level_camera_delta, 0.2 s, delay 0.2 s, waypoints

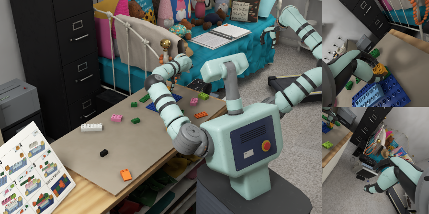R 524 793 1864, 0 100 0, -54 0 84, 50, tips 13 8 104, 20 70 105, 5 71 105. L 34 1036 1867, 1 100 0, 81 -1 -59, 27, tips 12 -19 104, 19 -59 105, 5 -59 105. Base. Camera 1092, 0 53 85, 100 1 0

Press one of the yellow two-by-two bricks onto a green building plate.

R499500500500500500499t500500500i500500500m500501500 L500507501500501500485t501486497i499507498m500506498 B500500500
